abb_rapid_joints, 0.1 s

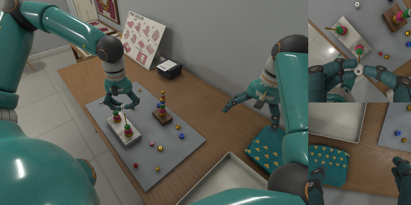R joints 117 71 -66 68 97 -107 -65, 595 -343 224, 0 1 -100, 0 100 1, 126, tips 0 -75 146, 12 74 147, -12 74 147. L joints 152 55 -99 114 -56 76 21, 395 41 200, 0 0 -100, 50 -87 0, 9, tips 0 14 129, 12 -12 130, -12 -12 130. Torso joints 386. Base. Camera 135 -301 642, 56 43 -71, 59 -80 -2
T_ROB_R: MoveAbsJ [116.9,71.4,-66.4,67.7,97.1,-107.4,-65.0], vmax, fine, tool0;
T_ROB_R: g_MoveTo 126.1;
T_ROB_R: Set_thumb [0.0,-74.9,145.6];
T_ROB_R: Set_index [11.5,73.6,146.7];
T_ROB_R: Set_middle [-11.5,73.6,146.7];
T_ROB_L: MoveAbsJ [151.7,54.7,-99.2,113.7,-56.3,75.9,21.3], vmax, fine, tool0;
T_ROB_L: g_MoveTo 9.3;
T_ROB_L: Set_thumb [0.0,14.5,128.7];
T_ROB_L: Set_index [11.5,-11.7,130.5];
T_ROB_L: Set_middle [-11.5,-12.2,130.3];
Set_torso [385.7];
Set_base [0.0,0.0,0.0];

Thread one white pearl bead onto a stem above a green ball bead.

T_ROB_R: MoveAbsJ [116.9,71.4,-66.4,67.7,97.1,-107.3,-65.1], vmax, fine, tool0;
T_ROB_L: MoveAbsJ [151.1,54.3,-99.5,114.2,-57.0,75.1,21.8], vmax, fine, tool0;
T_ROB_L: g_MoveTo 5.8;
T_ROB_L: Set_thumb [0.0,13.0,128.2];
T_ROB_L: Set_index [11.5,-10.1,129.9];
T_ROB_L: Set_middle [-11.5,-11.3,129.3];
